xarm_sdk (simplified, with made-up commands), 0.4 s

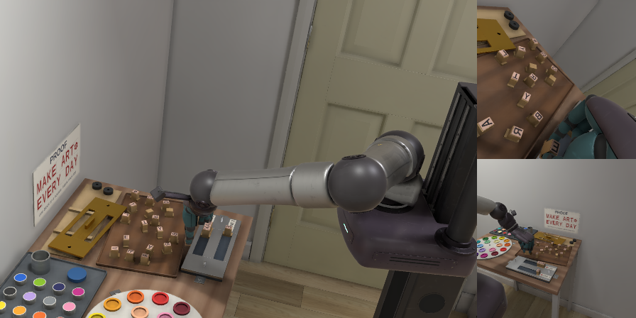R 494 -3 64, 0 1 -100, 9 -100 -1, 5, tips 15 32 124, 16 60 126, 7 44 64, -10 42 57, -22 41 52. Base. Camera 532 1216 1005, -9 -86 -51, -99 2 14
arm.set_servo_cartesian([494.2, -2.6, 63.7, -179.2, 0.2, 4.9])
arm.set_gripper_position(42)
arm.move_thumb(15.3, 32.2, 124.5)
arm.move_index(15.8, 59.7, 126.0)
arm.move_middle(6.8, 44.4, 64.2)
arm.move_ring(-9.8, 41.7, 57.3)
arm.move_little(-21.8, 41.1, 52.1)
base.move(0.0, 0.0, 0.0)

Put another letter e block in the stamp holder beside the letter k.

arm.set_servo_cartesian([468.3, -41.5, 64.2, -180.0, 0.5, 51.0])
arm.set_gripper_position(0)
arm.move_thumb(16.0, 41.2, 122.5)
arm.move_index(17.0, 51.2, 123.6)
arm.move_middle(6.7, 44.3, 64.0)
arm.move_ring(-9.8, 41.9, 57.0)
arm.move_little(-21.2, 40.3, 52.8)
base.move(-0.2, -0.1, 0.0)
